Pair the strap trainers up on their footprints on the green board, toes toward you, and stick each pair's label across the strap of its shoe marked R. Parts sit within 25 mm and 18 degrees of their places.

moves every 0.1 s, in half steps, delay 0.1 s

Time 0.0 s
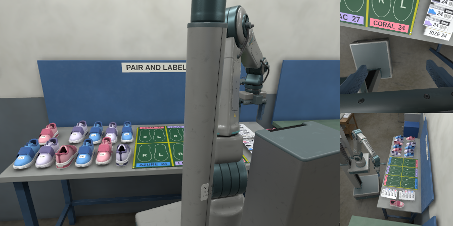C520 R585587463500600500594500534110e536496397

hold
B502500504
B507500515
B515500531
R497500503 B523501547
B530502560
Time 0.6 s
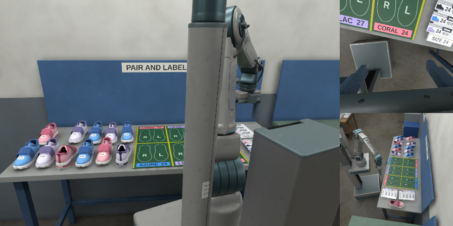C520 R579587468500600500592500539110e533496400

B534502570
R498500500 B537503575
R498500500 B539503578
B539503578
B537503573
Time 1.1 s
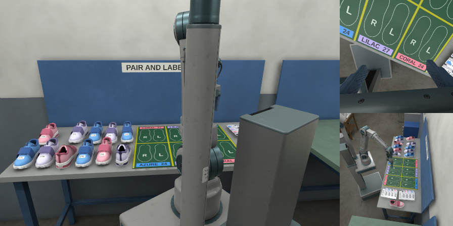C520 R541587491500600500579500561110e515496412

B533502566
B528502556
B522501542
R502500498 B515501529
B507500513
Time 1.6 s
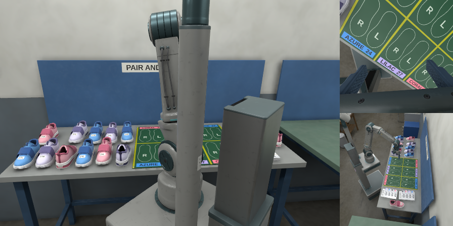C520 R507587502501600500565500576110e496496420

R504500499 B505500508
B509501514
B518501528
B526501542
R496500501 B533502551
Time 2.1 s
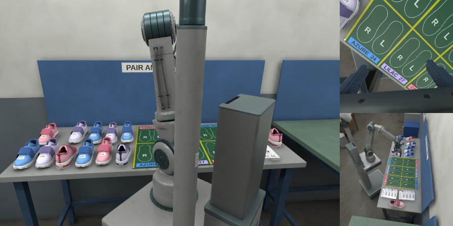C520 R496587504500600500560500580110e491496422

B540503561
B545503569
B549504574
B552504578
B554504582
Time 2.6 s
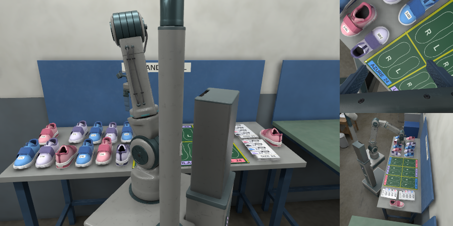C520 R451587508500600500540500592110e467496426

B554504582
B553504582
B551504579
B547504573
B542503566
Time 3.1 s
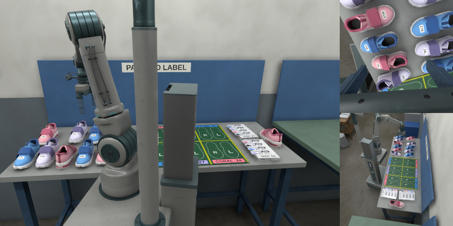C520 R396587498501600500513500599110e435496424

B537503556
B531502545
B524502535
B515501522
R504498501 B507501511
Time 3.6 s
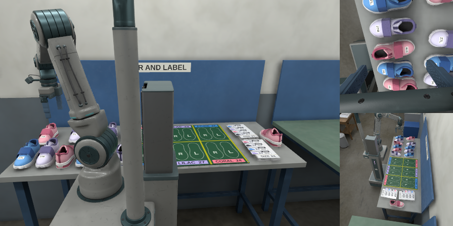C520 R365587484501600500495500600110e414496417

R503500503
hold
R500500500
hold
hold
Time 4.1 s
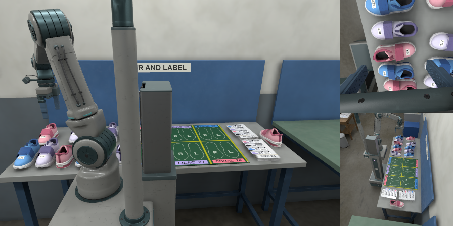C520 R364587483500600500494500600110e412496417

hold
hold
hold
hold
R486510517500516500462 B500500500
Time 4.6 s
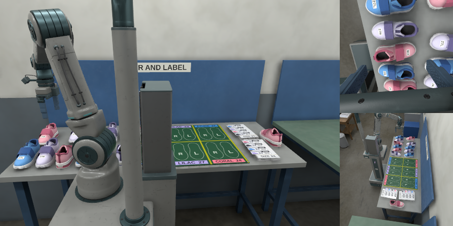C520 R364587483500600500494500600110e412496416

R471522539500534500500
R451538563500554500500
R439546579500568500500
R432552585500578500500
R429554589500580500500
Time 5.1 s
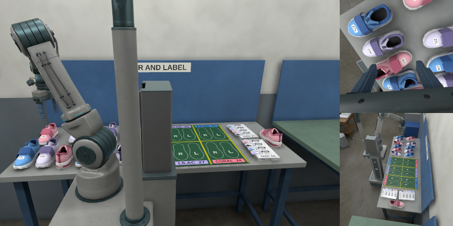C520 R354594496501600500534500594072e396503422

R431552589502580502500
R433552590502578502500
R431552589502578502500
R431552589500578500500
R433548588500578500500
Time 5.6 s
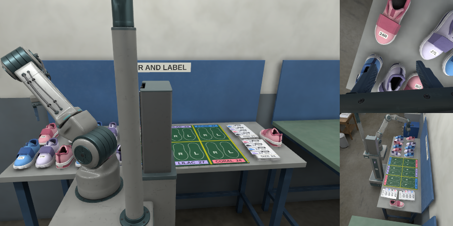C520 R336608518501600500586500551072e372525438

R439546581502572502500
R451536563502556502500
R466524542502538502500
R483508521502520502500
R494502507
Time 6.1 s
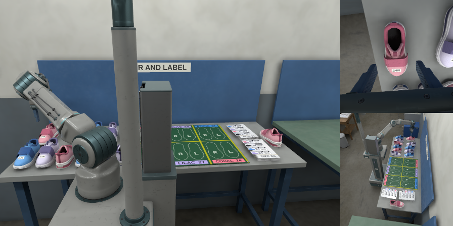C520 R324618534500600500600500504072e365548455

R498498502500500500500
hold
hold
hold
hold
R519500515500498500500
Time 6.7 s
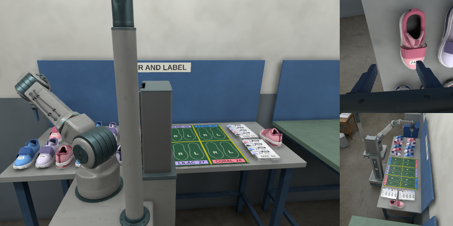C520 R324617534500600500600500503072e365550457

R538502531502496500500e507502514
R556508545502496500500
R554520545500494500500
R538546531
R517572514500498500500
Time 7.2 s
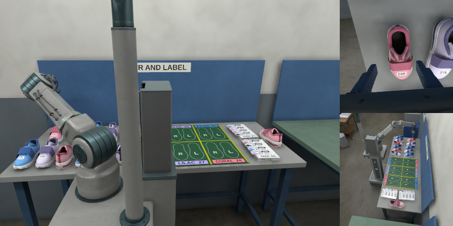C520 R334620543500600500600500507072e368550461

R502588502
R498584500
R500570500
R500550500500500500466
R500530500
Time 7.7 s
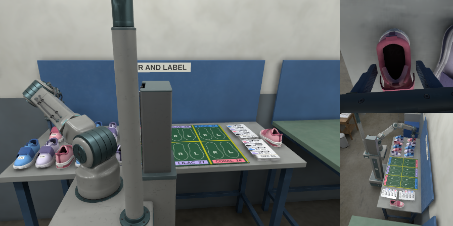C520 R335640544500600500600500507070e366558464

R500514500
R500514500
R500514500500500500500
R500512500
R500506500
R500480500
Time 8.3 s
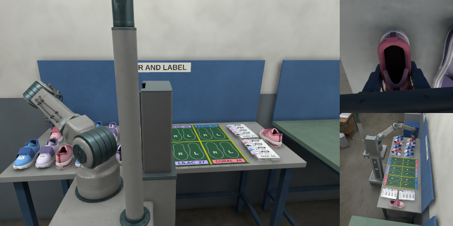C520 R335641544500600500600500507046e366559464

R500444500500500500490
R500398500e510458490
R500378498e514454491
R500394498e513462495
R502424498
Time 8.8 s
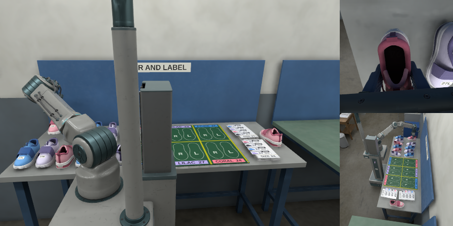C520 R335625544500600501600500507045e368552462

R502462500
R500484500
hold
hold
R528500494
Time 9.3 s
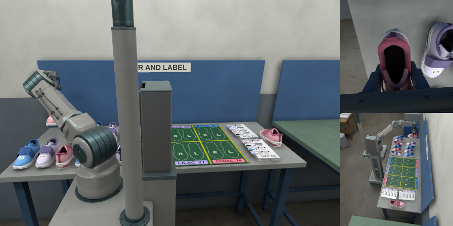C520 R335614544500600500600500507045e370548462

R559500491
R593498486
R613498482
R626500479e525440471
R630498478e530446478
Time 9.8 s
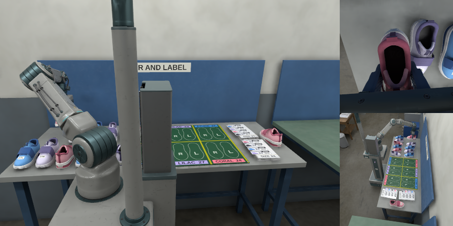C520 R351615541499600501600500507045e372538457

R631498480e534450485
R633498481e541452493
R636500479e544456497
R634500479e545460500
R632498478e546464504
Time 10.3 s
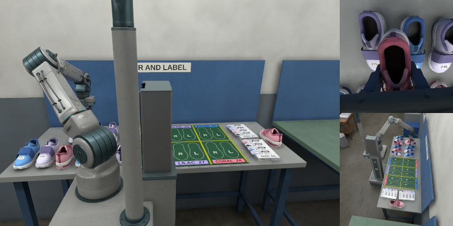C520 R385614536499600501600500507045e382525453

R631498480e550468507
R631498480e551472511
R631498480e552476514
R633498481500498500500e554480516
R634500479
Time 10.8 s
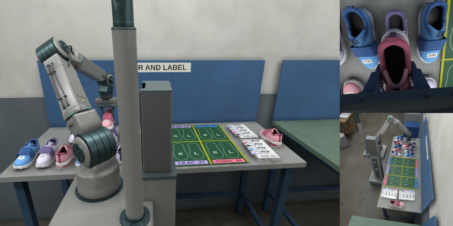C520 R418614531500600500600500507045e394516455

R634500479
R631498480
R631498480
R631498480
R634498479e557504531
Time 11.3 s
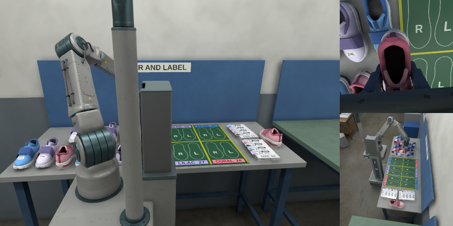C520 R452614526499600500600501508045e409513460

R633498481
R631498480
R631500480
R634498479500500498500
R632498478
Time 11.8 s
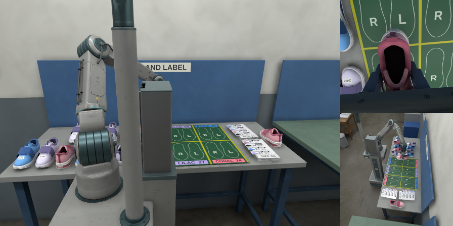C520 R485614521499600500600501508045e426515469

R632498478e577526531
R633498481
R633500481
R631498480
R632498478
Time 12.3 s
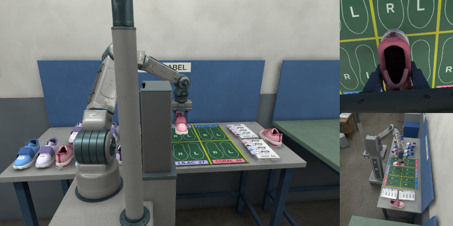C520 R519614516499600500600501508045e447522476

R632498478
R634500479e599554506
R628506479e598560503
R595536486500498498500
R559570493
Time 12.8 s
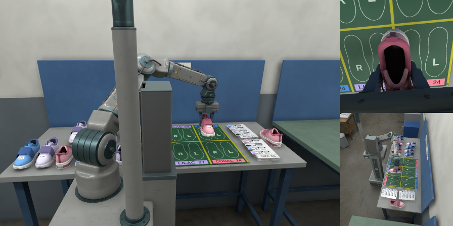C520 R552614510499600500600501508045e472534479

R525594497
R508598500
R498584500
R498564500
R498544500
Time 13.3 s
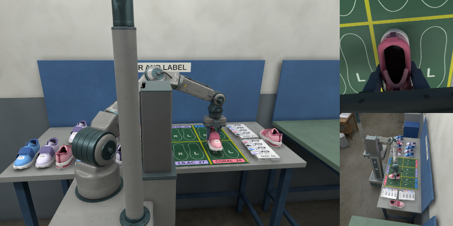C520 R560635509500600500600500509045e481546481

R500530500500500500519
R498520500
R500520500
hold
hold
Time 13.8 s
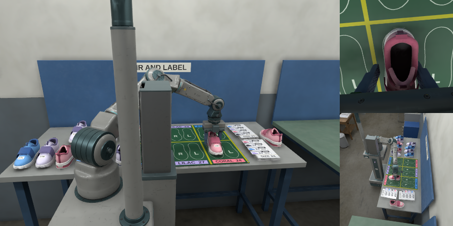C520 R559640509501600501600499509063e482548482

hold
hold
hold
hold
R498490500
R496460499
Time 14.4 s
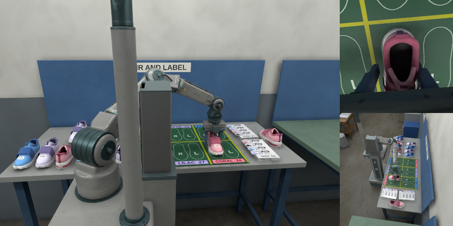C520 R560640509501600501600499509064e482548482

R490424500e481466492
R476406497500500500508e465452490
R440422493500502500500e438436492
R402450488
R372476486
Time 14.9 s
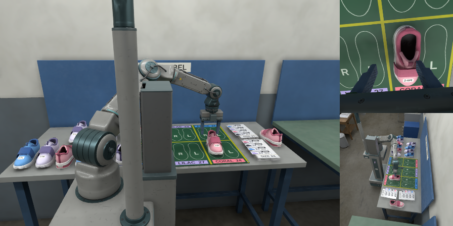C520 R552623508500600500600500508072e475538480

R364490484
R365498482
R365498482498500502500e401446474
R365498482e405452469
R364498484500502502500e408454461
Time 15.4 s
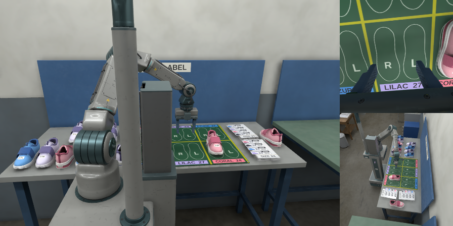C520 R518621504500600500600500508072e449520474

R365498482500502502500
R365498482
R364498484
R366496485
R367496483e432472436
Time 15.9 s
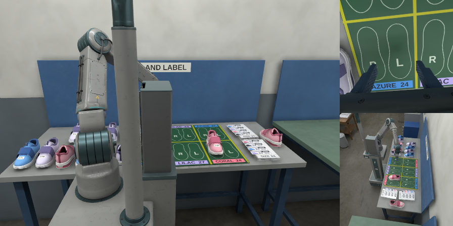C520 R484620500500600500600500507072e428509461

R367498483498502502500
R365498482
R367498483
R367498483
R364498484500500502500e455490437
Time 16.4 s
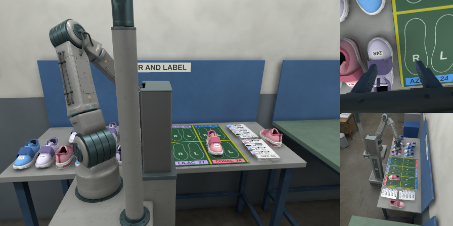C520 R451619495500600500600500506072e413502444

R364496484e454496439
R365496482
R365496482
R367498483
R366498485498502502500
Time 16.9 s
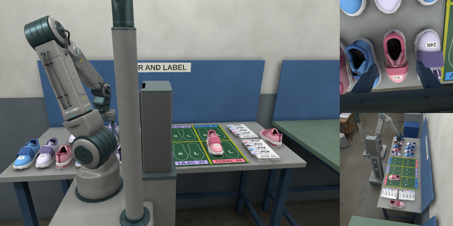C520 R417618491500600500600500506072e403501428

R366496485e448516460
R365496482
R365496482
R367498483
R368498485
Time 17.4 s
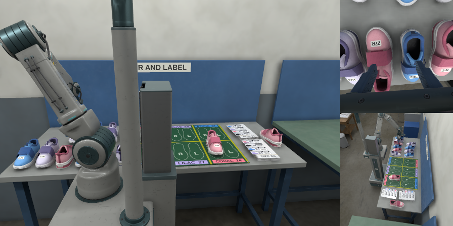C520 R383617487499600499600501505072e390505418

R374498484e449532472
R385496485500502502500e450532475
R406496489
R428498492
R462500496
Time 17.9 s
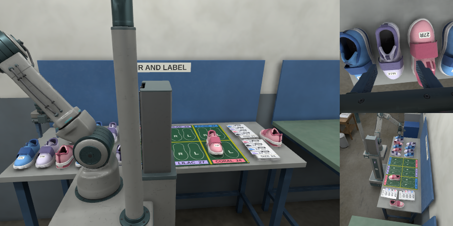C520 R354617483499600499600501504072e378512411

R486500499
hold
hold
hold
R503518507500500498500
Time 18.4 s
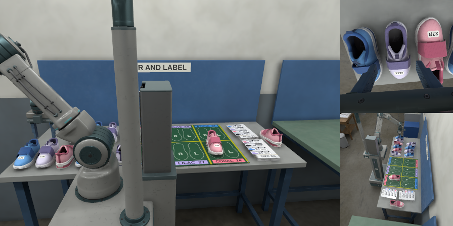C520 R351617483499600499600501504072e376514411

R502540511502500498500
R501564513502500498500
R502574509502500498500
R501580504
R500576502
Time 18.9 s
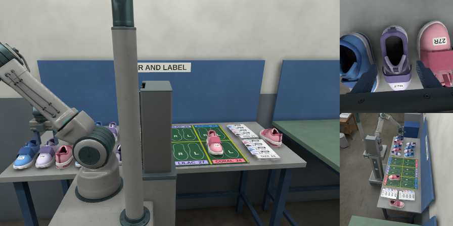C520 R352630485500600500600500504072e371519414

R500562500e474534517
R500544500500500500466
R500526500
R500514500
R500516500
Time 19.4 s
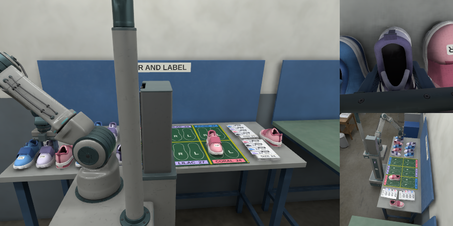C520 R352641485500600500600500504055e365526418

hold
R500514498
R500508498
R500482498
R500446498
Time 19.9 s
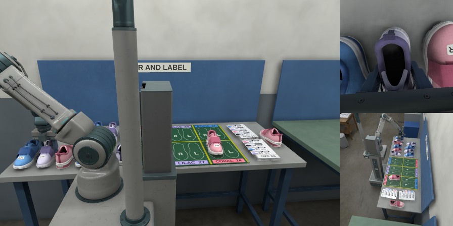C520 R351641485501600500600499504051e365526418

R502400500
R502378500
R500394500e539458470
R502426500e525474479
R500462500
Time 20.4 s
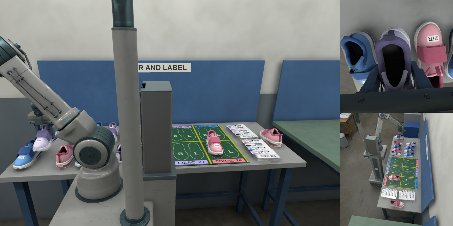C520 R352618485500600501600500504051e375516412

hold
hold
hold
hold
R530500503
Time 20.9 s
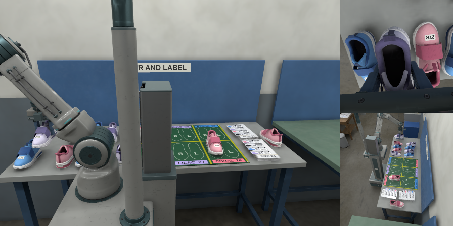C520 R352615485500600500600500504051e376514411

R562500508
R598498512
R620498514
R632498515500498500500e552466522
R636498516e552470526
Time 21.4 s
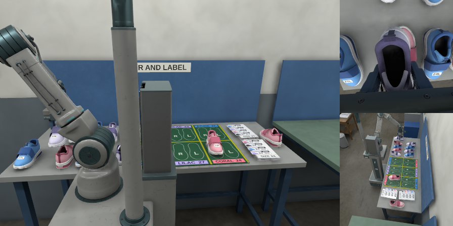C520 R372615488500600500600500504051e384508414

R634500515e551474528
R636500516e554476533
R636498516e552480534
R636498516500498500500e549484536
R634498515e547488539
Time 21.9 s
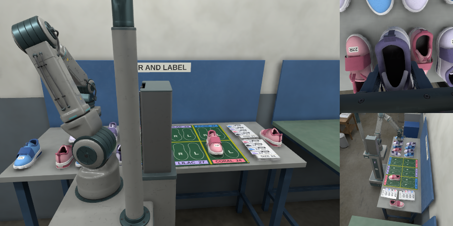C520 R406614492500600500600500505051e398502421

R636498516
R635498518
R635498518
R635498518500498498500
R634498515
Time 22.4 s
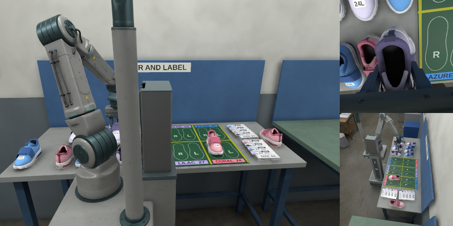C520 R440614496499600500600501506051e409500433

R634498515
R636498516e540520570
R636498516e543524573
R636498516500498498500e552528571
R636498516e560530569
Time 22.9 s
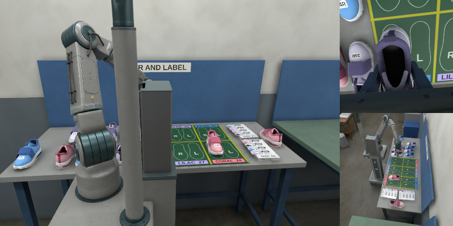C520 R474614500499600500600501507051e420503450

R636498516e567534566
R636500516e574536564
R630506515e577542560
R602534510e567544556
R566566507e554548551
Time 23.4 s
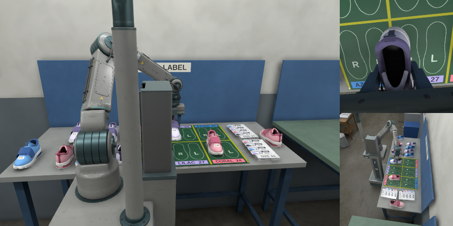C520 R508615504500600499600501508051e437512467

R530592505e539546546
R508598502e528544541
R498586500e521538533
R498566500e517530524
R498544500e513522517
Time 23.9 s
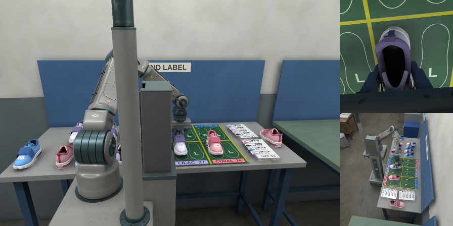C520 R514637504500600500600500508051e447524478

R500528500500500500513
R498520498
hold
hold
hold
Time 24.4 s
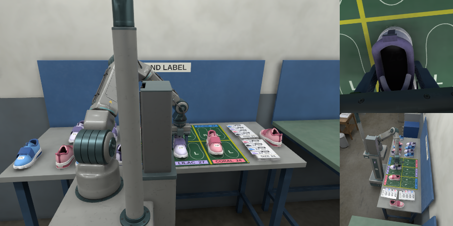C520 R514642504500600499600500508064e449527481

hold
R500472502
R500442500
R496414501
R485406501500500500508
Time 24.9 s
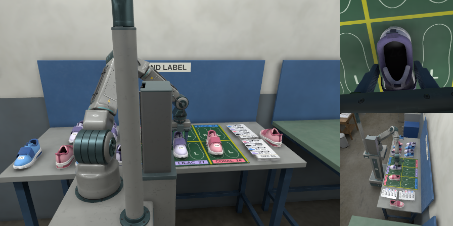C520 R513635504500600500600500508064e448524479

R452418512
R416440520500502500500e430464464
R385468530e419474470
R374488531500504500500e418482472
R370498532e422486472
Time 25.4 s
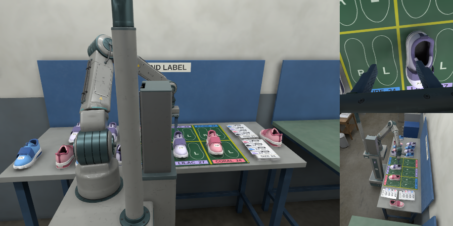C520 R495619509500600500600500507072e434514469

R369498534500504502500e426490473
R367498534e428494474
R367500534500502502500
R368500532500502500500
R370498532500504500500
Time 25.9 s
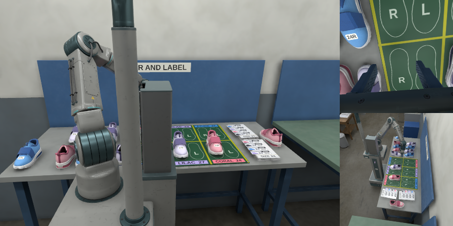C520 R462619517500600500600500504072e415512462

R370498532
R369498534500504502500e436514482
R369498534e436520484
R369498534
R370498532500502500500
